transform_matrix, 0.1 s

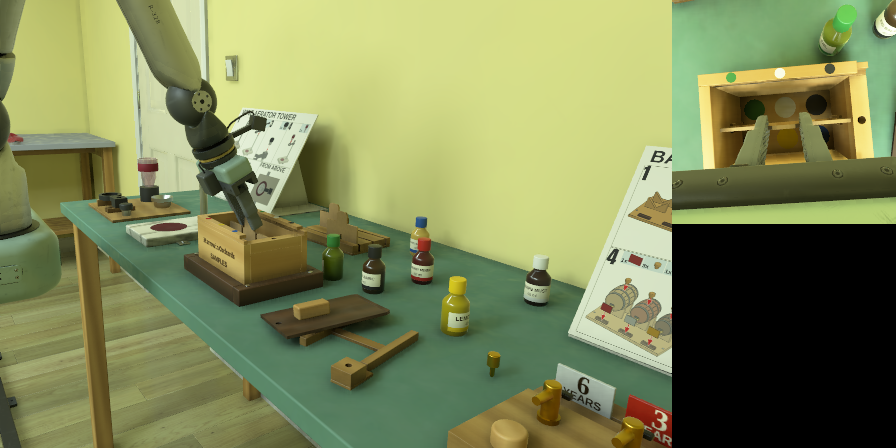R 427 -136 107, 44 0 -90, 0 -100 0, 31. Camera -11 -947 332, 60 77 -24, 79 -61 3
matrix: 0.899 0.001 0.439 0.427 0.000 -1.000 0.001 -0.136 0.439 -0.001 -0.899 0.107; gripper: 0.031

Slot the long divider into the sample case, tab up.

matrix: 0.899 -0.001 0.438 0.426 0.000 -1.000 -0.001 -0.137 0.438 0.001 -0.899 0.087; gripper: 0.021
